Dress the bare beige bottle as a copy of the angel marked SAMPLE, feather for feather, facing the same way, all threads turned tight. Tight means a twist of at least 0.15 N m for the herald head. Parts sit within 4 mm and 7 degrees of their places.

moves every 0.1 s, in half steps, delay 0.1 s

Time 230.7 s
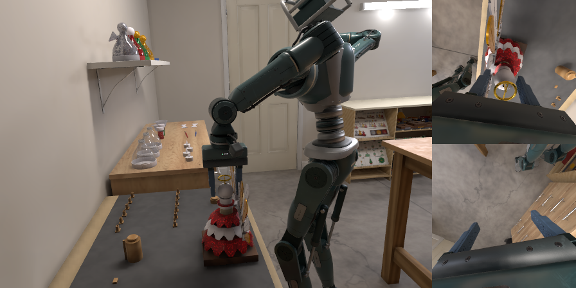C515 R627525678499600501436500423110e698475653 L504576434500600500400500491056e567484450

Le456448520
Le456454523
Le456460523
Le456464523
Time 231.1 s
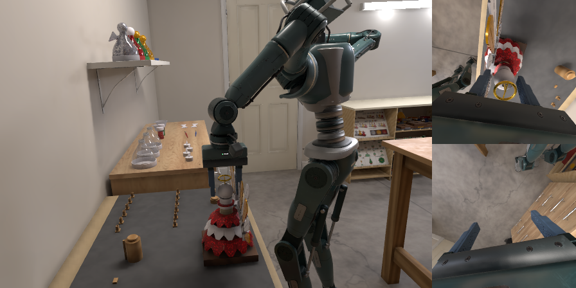C515 R627525678499600501436500423110e698475653 L504577434500600500400500491056e558473454

Le456468523
L500500500e456474523
Le458478525
Le458480525
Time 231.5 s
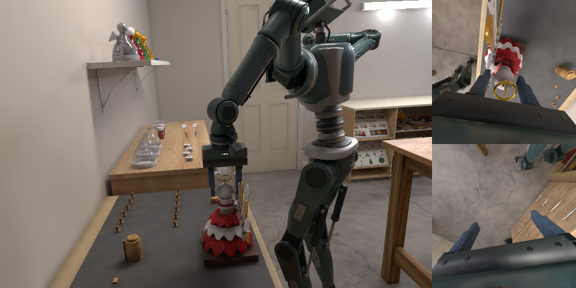C515 R627525678500600501436500423110e698475653 L504576434500600500400500491056e549467459

Le459484523
Le460486525
Le462490523
Le462492523
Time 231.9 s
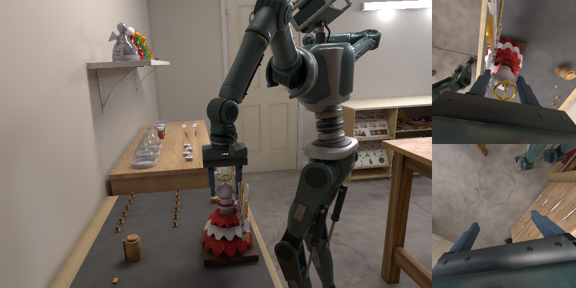C515 R627525678499600501436500423110e698475653 L504576434500600500400500491056e540463464

Le463494522
Le465496524
Le465498524
Le465500524
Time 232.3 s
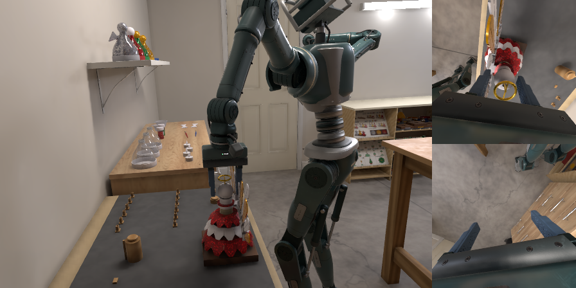C515 R627525678499600501436500423110e698475653 L504576434500600500400500491056e532461469

Le465500524
Le465502524
Le465504524
Le463508525
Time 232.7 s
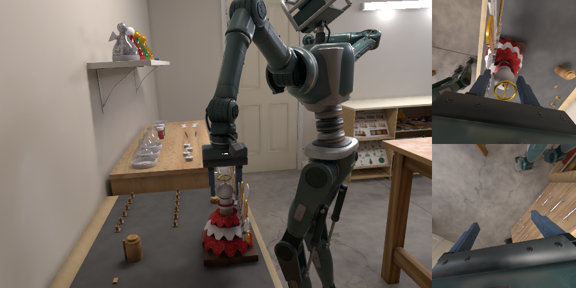C515 R627525678500600501436500423110e698475653 L504576434500600500400500491056e525461474

Le465510526
Le465512526
Le465512526
L501500501500500497500e465516526
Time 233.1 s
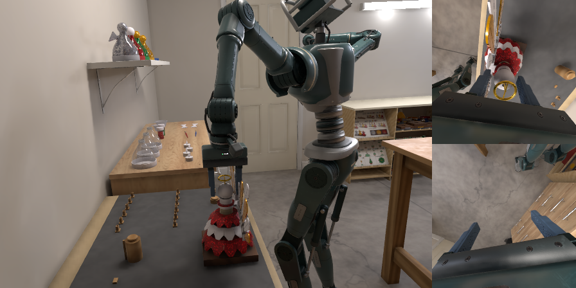C515 R627525678499600501436500423110e698475653 L504576434500600500400500491056e517463480

L503492500e472510525
L504470499500500500500e487492525
L503450500
L501440499
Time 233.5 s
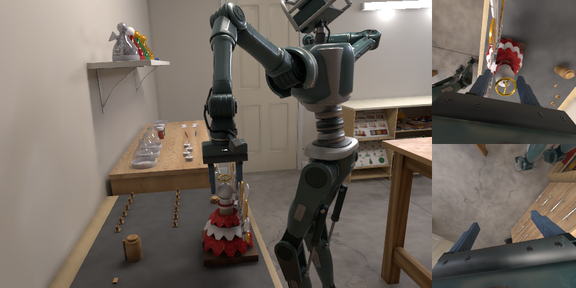C515 R626525678500600501436500423110e698475653 L504572433500600500400500491056e512464486

L503434500
L506426500
L520420501
L541422504
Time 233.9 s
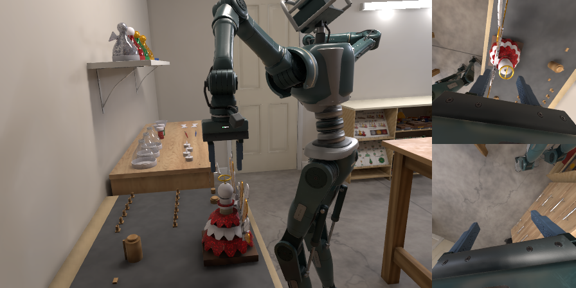C515 R626525678500600501436500423110e698475653 L505557434500600500400500491056e514457492

L559426506
L566432505e522466531
L555446504e511478528
L527472503
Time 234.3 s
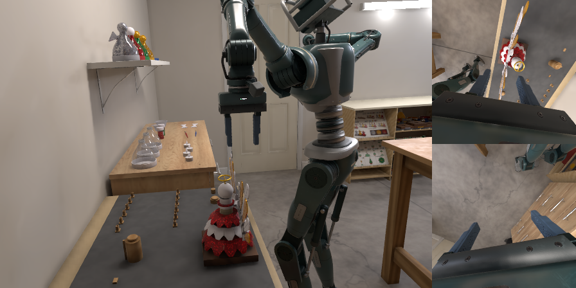C515 R627525678499600501436500423110e698475653 L517542435500600500400500491056e519448498

hold
L501502499
hold
hold
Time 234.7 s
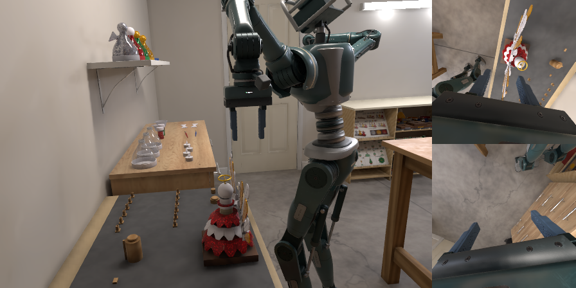C515 R626525678500600501436500423110e698475653 L519540435500600500400500491056e520447500

hold
hold
hold
hold
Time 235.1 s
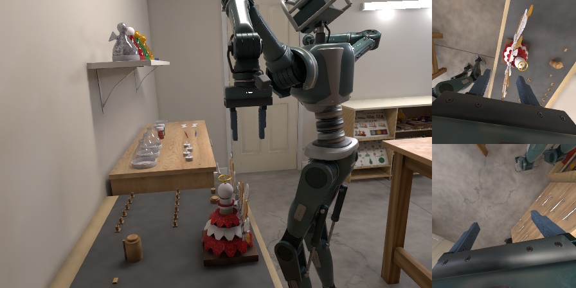C515 R627525678499600501436500423110e698475653 L519540435500600500400500491056e520447500

hold
hold
hold
hold
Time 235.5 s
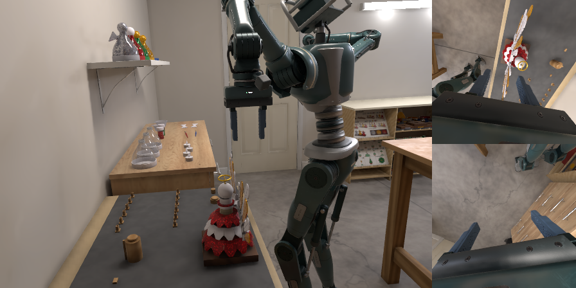C515 R627525678499600501436500423110e698475653 L519540435500600500400500491056e520447500

done
